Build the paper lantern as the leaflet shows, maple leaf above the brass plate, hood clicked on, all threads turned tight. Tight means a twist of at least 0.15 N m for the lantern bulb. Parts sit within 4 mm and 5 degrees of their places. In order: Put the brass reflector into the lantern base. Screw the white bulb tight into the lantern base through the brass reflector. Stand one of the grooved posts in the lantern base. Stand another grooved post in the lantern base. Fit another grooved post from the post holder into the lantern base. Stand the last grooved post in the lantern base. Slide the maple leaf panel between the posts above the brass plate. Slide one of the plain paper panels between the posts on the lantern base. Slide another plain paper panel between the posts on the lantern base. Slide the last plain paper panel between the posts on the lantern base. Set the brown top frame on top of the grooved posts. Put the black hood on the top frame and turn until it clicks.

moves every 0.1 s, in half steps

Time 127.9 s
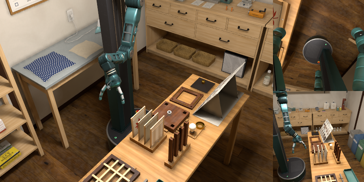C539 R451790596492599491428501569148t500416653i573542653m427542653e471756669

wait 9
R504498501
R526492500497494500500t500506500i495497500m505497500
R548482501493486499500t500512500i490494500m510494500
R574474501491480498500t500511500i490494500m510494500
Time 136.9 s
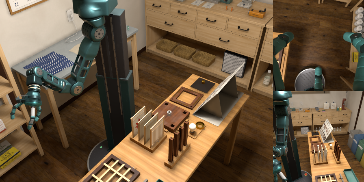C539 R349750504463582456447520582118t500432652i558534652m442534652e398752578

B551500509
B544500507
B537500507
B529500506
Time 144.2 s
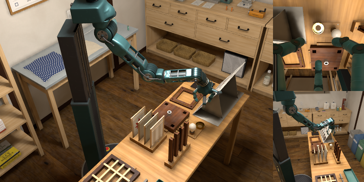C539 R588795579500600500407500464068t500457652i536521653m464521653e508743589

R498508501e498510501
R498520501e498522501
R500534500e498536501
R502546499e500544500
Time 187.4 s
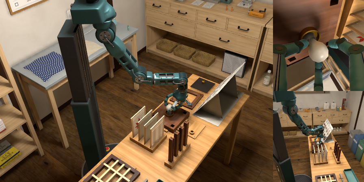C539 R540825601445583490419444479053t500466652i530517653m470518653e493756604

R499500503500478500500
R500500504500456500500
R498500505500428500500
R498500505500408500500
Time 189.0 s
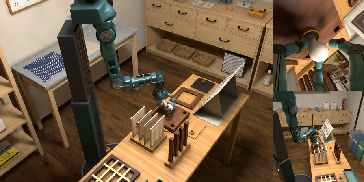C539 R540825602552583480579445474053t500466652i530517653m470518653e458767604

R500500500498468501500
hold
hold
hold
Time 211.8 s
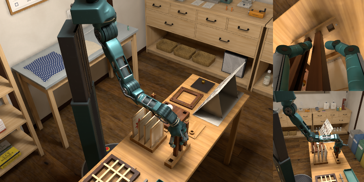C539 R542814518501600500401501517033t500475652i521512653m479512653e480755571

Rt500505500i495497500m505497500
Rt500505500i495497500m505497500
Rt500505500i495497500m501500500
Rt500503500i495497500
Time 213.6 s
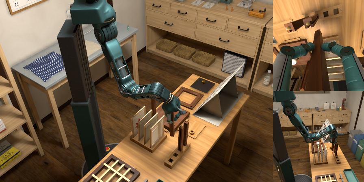C539 R536784538506600503402506482021t500481652i514508652m483510653e476758575

R546496628501444502500m512492494
R552508626501446504500
R555514623501446502500
R556518620499444503500
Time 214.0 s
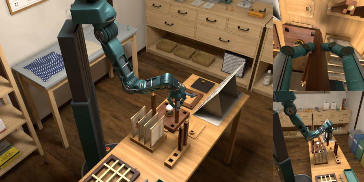C539 R548786564502600504417504445021t500481652i514508652m483510653e481759583

R556520620499444503500m511492494
R558526619498442501500m511492494
R559532617499440498500m511492494
R554538610499438498500m511492494
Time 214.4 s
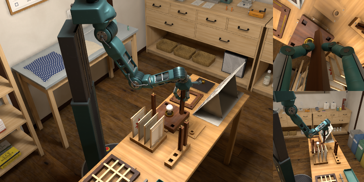C539 R560792590499600502448502415021t500481652i514508652m483510653e490757590

R547542598497438499500m511492494
R536542574497446499500m511492494
R524540551499458498500m511491494
R512534525501476497500m511491494
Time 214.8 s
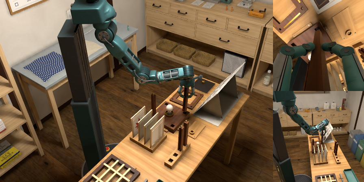C539 R566801604499600500482500402021t500481652i514508652m483510653e498752596

R505524507501490497500m511491494
R499514498t500508496i493496496m509492495
R497504499500500500500t500507497i494497497m508493496
Rm508493496
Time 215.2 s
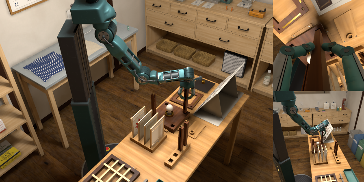C539 R566803604500600500484500401021t500481652i515508652m483510653e499752596

Rm508493496
Rm508493496
R501504502m508493496
R501506502500498500500m508493496
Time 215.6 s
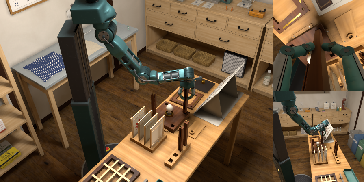C539 R566804605500600500484500401021t500481652i515508652m482510653e499752597

R501506502m508493496
R502506499m508493496
R500508500m508493496
R500508500i495497497m508493496
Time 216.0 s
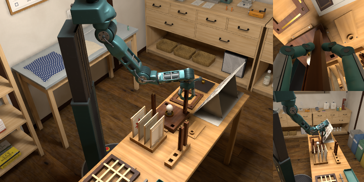C539 R567806605500600500485500401021t500481652i515508652m482510653e499752597

R500508500m508493496
R500508500m508492496
R500510500m508492496
R500510500i494496497m508492496
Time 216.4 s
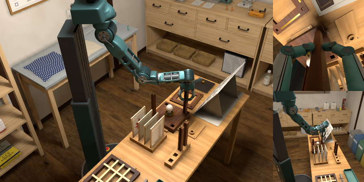C539 R567808605500600500485500401021t500481652i515509652m482510653e499752597

R500506500m508492495
Rm509492495
Rt500508497m509492495
Rm509492495
R500502500i493496497m509491495
R500510500m509491495
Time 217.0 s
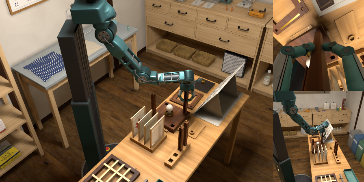C539 R567809604500600500485500401021t500481652i515509652m483510653e499752597

R500520500t500509496m510491495
R500522500i493495496m510491495
R500518500m510491494
Rm510491494
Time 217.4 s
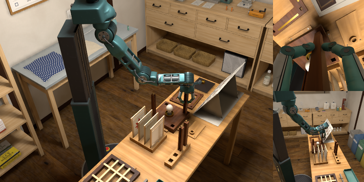C539 R567813604500600500485500401021t500481652i515508652m483510653e499752597

R500502500m510491494
Rm510490494
Rm510490494
Rt500507497i494496497m508492496
Rt500502499i498499499m503497499
Rt500499500i501500500m499500500
Rt500499500i501501500m499501500
Rt500498500i502501500m499501500
Rt500498500i502501500m498501500
Rt500494500i506503500m495503499
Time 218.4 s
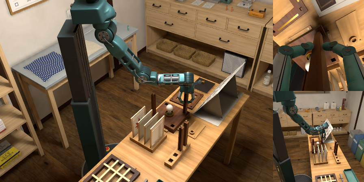C539 R567813604500600500485500401027t500478653i517510652m480512653e499752597

Rt500492500i508505500m493504499
Rm495503500
Ri505503500
hold
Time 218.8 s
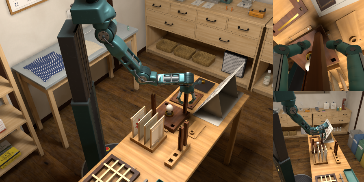C539 R567813604500600500485500401042t500471653i525514652m474515653e499752597

hold
R500498500
R500474500
R500448500
R500428500
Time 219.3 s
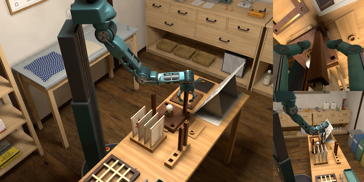C539 R567807604500600500485500401043t500471653i525515652m474515653e499752597

R500420500
R500418500
R499420498501504502500
R498422484503520501500
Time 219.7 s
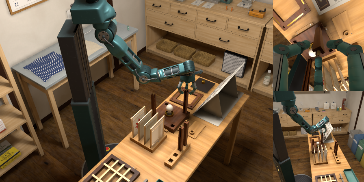C539 R567790604500600500484500401043t500471653i525515652m474515653e501751596

R496426463504538500500
R487438428506556500500
R478452395506568500500
R471470376503570501500
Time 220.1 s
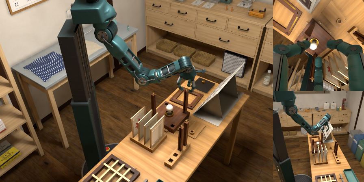C539 R564776590501600504448504415043t500471653i525515652m474515653e498751589

R471482372501566502500
R470494370499564503500
R468500371497564503500
R468504371497564503500
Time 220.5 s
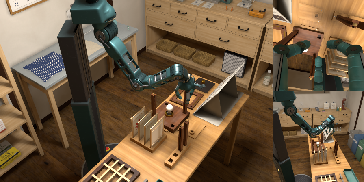C539 R558774562502600504414503450043t500471653i525515652m474515653e493752579

R469508372497564503500
R469518377495566504500
R471526387494564502500
R480532416496556501500
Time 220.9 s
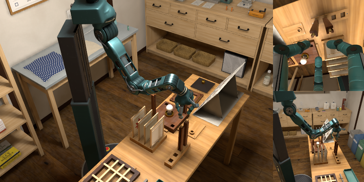C539 R551777536501600502400501496043t500471653i525515652m474515653e489751572

R487536445496544501500
R494534474496526501500
R499528492
R501516502
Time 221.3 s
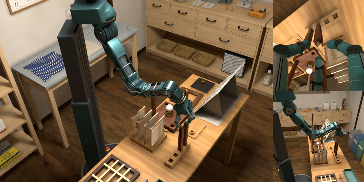C539 R549784528500600501402500518043t500471653i525515652m474515653e486752571

R501506502
hold
hold
R500508500500502500500
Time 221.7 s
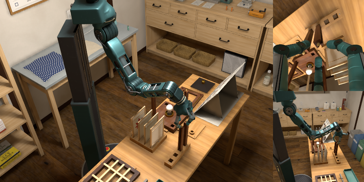C539 R549785528500600500402500517043t500471653i525515652m474515653e486753572

R502520499
R502536499
R500550500
R498568501
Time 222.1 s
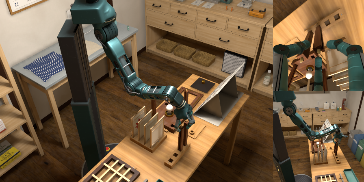C539 R549794528500600501402500518043t500471653i525515652m474515653e485754573

R498580501
R500578500
R500568500
R500550500
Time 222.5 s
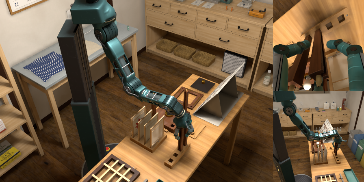C539 R549808528500600501402500518043t500471653i525515652m474515653e483755575

R500536500
R500524500
R500516500
R500508500
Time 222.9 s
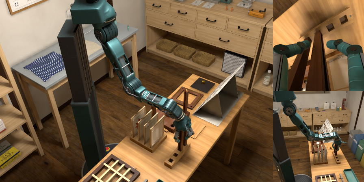C539 R549814528500600500402500518043t500471653i525515652m474515653e483756575

hold
hold
Rt500505500i496498501m505497500
hold
Rt500505500i496498500m505497500
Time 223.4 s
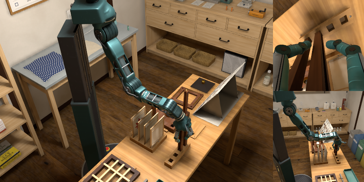C539 R549814528500600500402500518036t500474653i523513653m477513653e483756575

Rt500505500i495497500m505497500
Rt500505500i495497500m505497500
Rt500505500i495497500m506497500
Rt500505500i495497499m501499499
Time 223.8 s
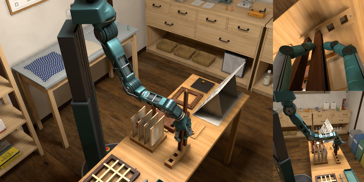C539 R549814528500600500402500518026t500480653i518510653m481511654e483756575

Rt500501500i495497500
Ri495497500
Rt500503499i499499499m504498499
Rt500507498i495497497m508495497
Rt500510496i491495494m512493494
Rt500510496i489494494m513492494
hold
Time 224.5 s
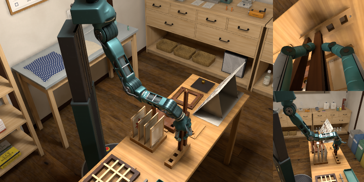C539 R549814528500600500402500518021t500482653i514508652m482511653e483756575

R498488501
R500462500
R493436498503500497500
R477420496512500491500
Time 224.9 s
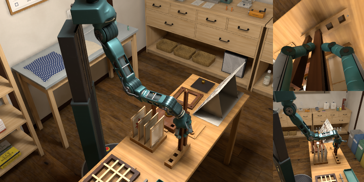C539 R549807528501600501402501518020t500482653i514508652m482510653e482756575

R461414511516494487500
R448410538520484486500
R451420571518474486500
R463436598515464490500
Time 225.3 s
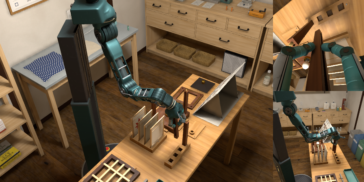C539 R540789535511598514401510508020t500482653i514508652m482510653e476758575

R475454617512458493500
R485466626511456496500
R490474628509454496500
R493480630506452498500
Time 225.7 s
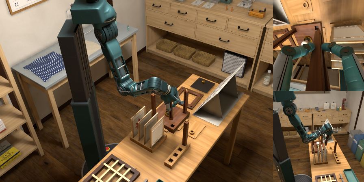C539 R536780561510597523404515478020t500482653i514508652m482510653e472762583

R494488631504450500500
R496496633503448501500
R501504633500446500500t500510495i491495495m512492494
R503514632497444499500m512492494
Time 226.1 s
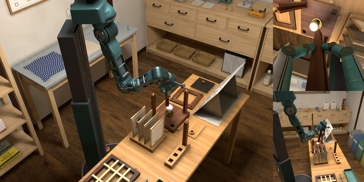C539 R535779589500597525418515444020t500482653i514508652m482510653e472763591

R506528631494442496500m512492494
R507544626489440494500m512491494
R509556615484440491500m512491494
R510566601480440488500m512491494
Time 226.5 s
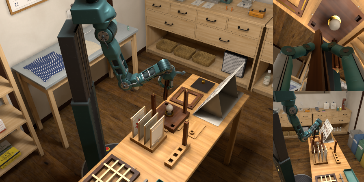C539 R536788615495599514450510414020t500482653i514508652m482510653e473764600

R509568583480444488500m512491494
R506560558483454490500m511491494
R502548533488468492500m511491494
R501534513m511491494
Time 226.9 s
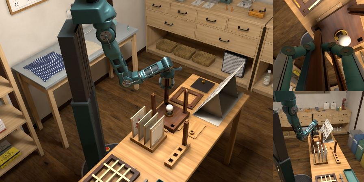C539 R537801628500600500482500402020t500482653i514508652m482510653e472764605

R499520503m511491494
R499508498m511491494
R500502500m511491494
Rm511491494
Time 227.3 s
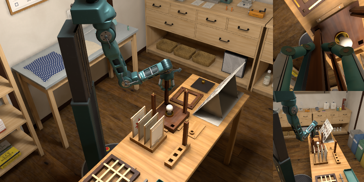C539 R537803628500600500483500401020t500482653i514508652m482510653e471765605

Rm511491494
R501502502m511491494
R503506501m511491494
R503508501498500501500m511491494
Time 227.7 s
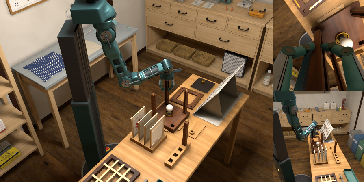C539 R537804628500600500483500401020t500482653i514508652m482510653e471765605

R501506502m511491494
R501506502m511490494
R500508500m511490494
R499508498m511490494
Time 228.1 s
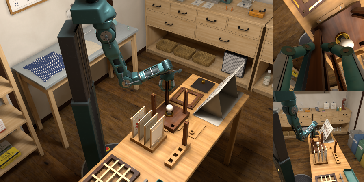C539 R538806628500600499483499401020t500482653i514508652m482510653e471765605

R499508498m511490494
R500510500m511490494
R500512500m511490494
R500508500m511490494
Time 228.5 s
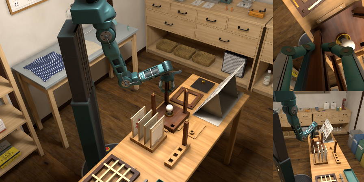C539 R538808628500600499483499401020t500482653i514508652m482510653e471765605

Rm511490494
Rm511490494
Rm511490494
Rm511490494
R500506500m511490494
R500516500i492495496m511490494
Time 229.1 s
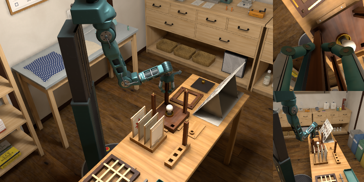C539 R538809628500600499483499401020t500482653i514508652m482510653e470765605

R500522500m511490494
R500520500m511490494
R500514500m511490494
Rm511490494
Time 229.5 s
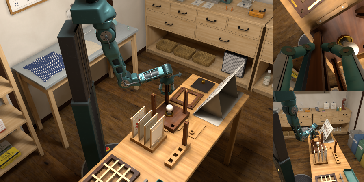C539 R538813628500600499483499401020t500482652i514508652m482510653e470765605

Rm511490494
Rm511490494
Rm511490494
Rt500505498i496497498m506495497
Rt500499500i499500500m501500500
Ri501500500m499500500
Rt500499500i502501500m499501500
Rt500498500m498501500
Rt500498500i503501500m498501500
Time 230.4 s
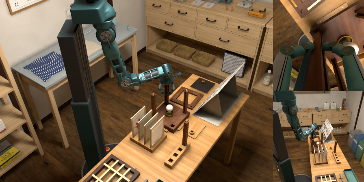C539 R538813628500600499483499401025t500479653i516509652m480512653e470765605

Rt500492499i508505500m493504499
Rt500492499i509505500
Rt500493500m496502499
hold
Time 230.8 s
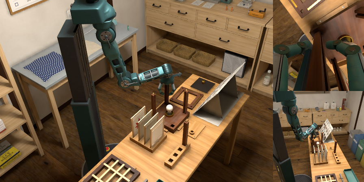C539 R538813628500600499483499401041t500471652i524514652m474515652e470765605

Ri502501500
hold
R500488500
R500462500
R502438499
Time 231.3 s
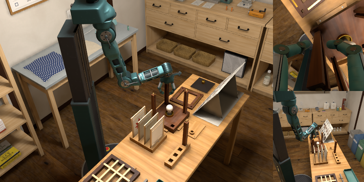C539 R538809628500600499483499401043t500470653i525515652m474515652e470765605

R500426500
R500422500
R500420500
R505422490503506501500
